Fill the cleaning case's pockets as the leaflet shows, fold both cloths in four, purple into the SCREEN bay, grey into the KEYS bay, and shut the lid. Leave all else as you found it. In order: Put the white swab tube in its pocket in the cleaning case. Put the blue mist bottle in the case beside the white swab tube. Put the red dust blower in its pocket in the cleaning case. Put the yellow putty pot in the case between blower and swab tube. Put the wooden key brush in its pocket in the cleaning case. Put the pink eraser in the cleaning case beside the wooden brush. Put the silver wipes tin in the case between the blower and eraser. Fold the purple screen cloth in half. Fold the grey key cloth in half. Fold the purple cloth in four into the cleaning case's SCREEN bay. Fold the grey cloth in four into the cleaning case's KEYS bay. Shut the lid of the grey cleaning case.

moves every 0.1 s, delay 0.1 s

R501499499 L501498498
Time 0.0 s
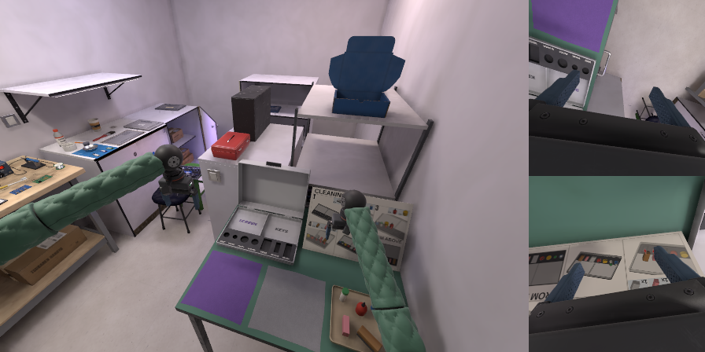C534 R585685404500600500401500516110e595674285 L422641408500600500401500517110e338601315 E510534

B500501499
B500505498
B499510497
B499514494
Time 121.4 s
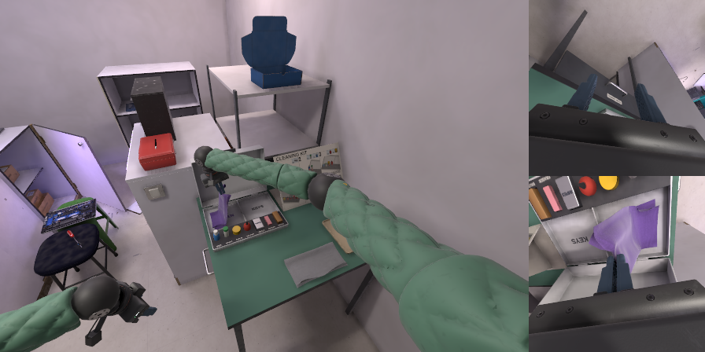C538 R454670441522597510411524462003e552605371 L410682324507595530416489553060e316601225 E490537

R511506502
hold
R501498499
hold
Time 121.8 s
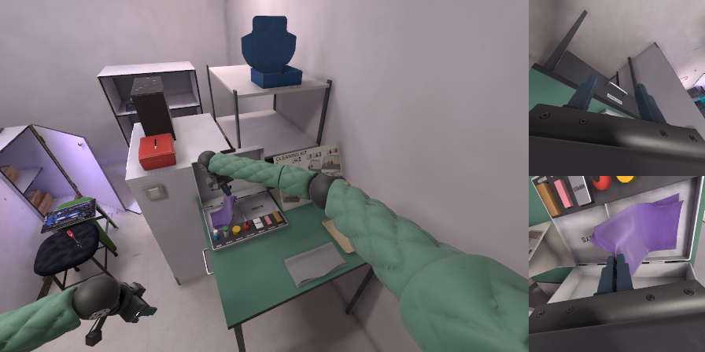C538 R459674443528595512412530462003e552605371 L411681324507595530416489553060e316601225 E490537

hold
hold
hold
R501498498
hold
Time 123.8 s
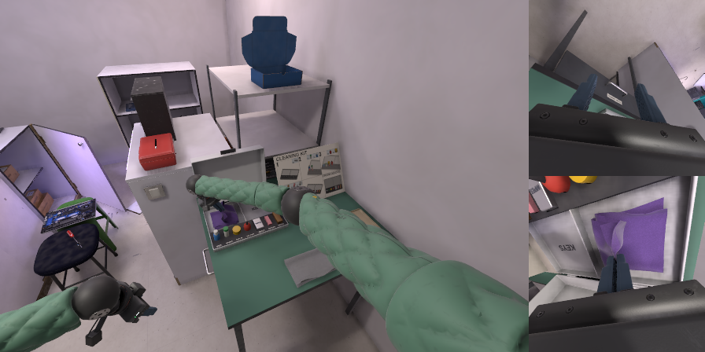C538 R448699440540590517417543464003e531613364 L411682324507595530416489553060e317601225 E490537

R486519492502500496500
R488515493502500496500
R491511493502499497515
R496505495
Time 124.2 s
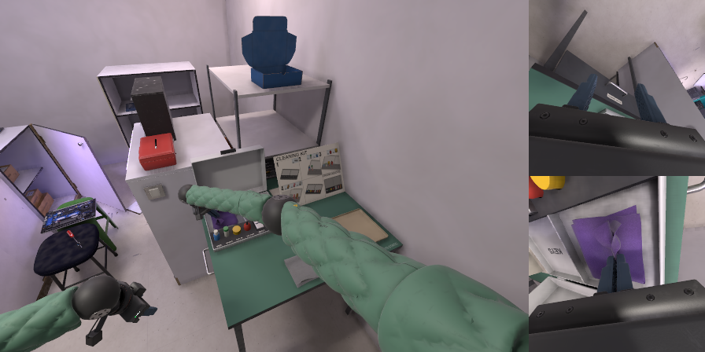C538 R442708437545587520420549465003e517616357 L411682324507595530416489553060e317601225 E490537

R501500498
hold
R501497498
R496491495
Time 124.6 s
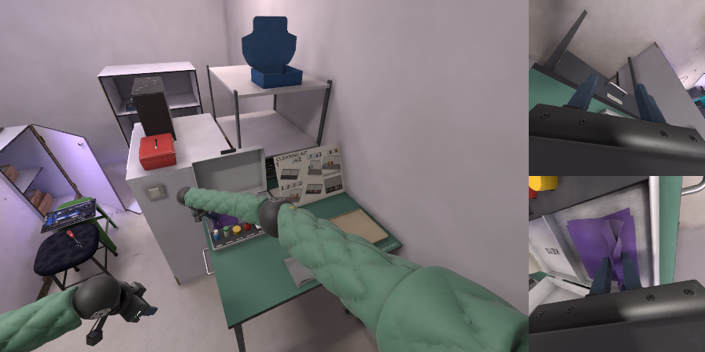C538 R441709437546587521421550465018e514616356 L411681324507595530416489553060e317601225 E490537

R490482493
R490472492499500504500
R494466492499500510500e519490514
R503462493498500515500
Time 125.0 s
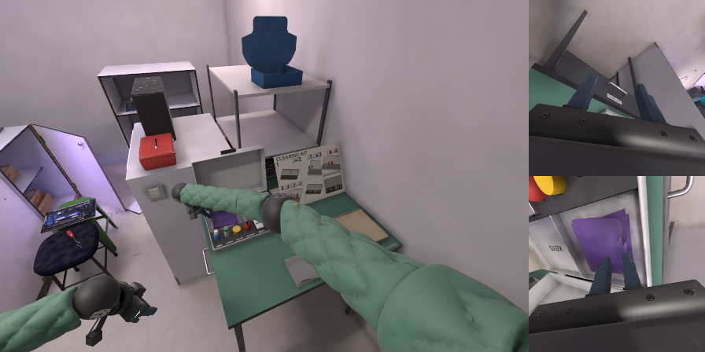C538 R438700434542589520419546465018e517615358 L411682324507595530416489553060e317601225 E490537

R511460493497500517522
R527467493497500514500
R540478492498499510500
R549490492498500506500e555504504
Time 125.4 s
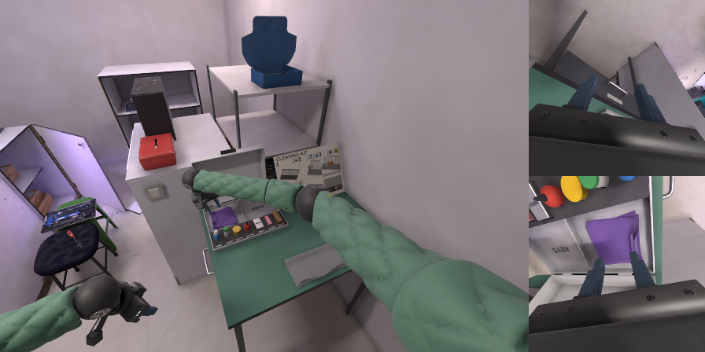C538 R444686432522596517411527463040e542613366 L411681324507595530416489553060e316601225 E490537

R554495493498500505500
R554498493497500504500
R556499493497500504500
R555498493498500504500e551502493
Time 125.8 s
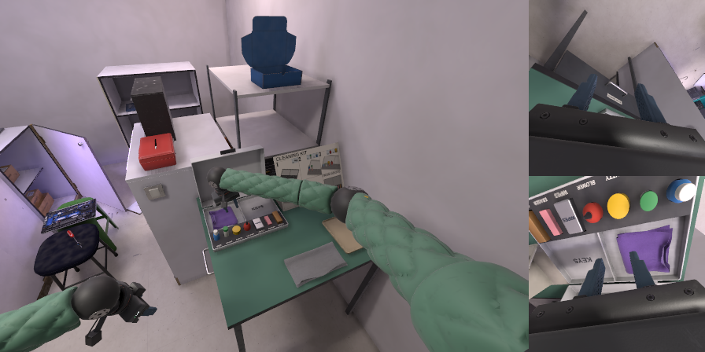C538 R467684429515598514410519462040e570615367 L410681324507595530416489553060e316601225 E490537

R556498493498500504500e550499492
R557498493498500504500
R555498493498499504500
R554498493498499504500
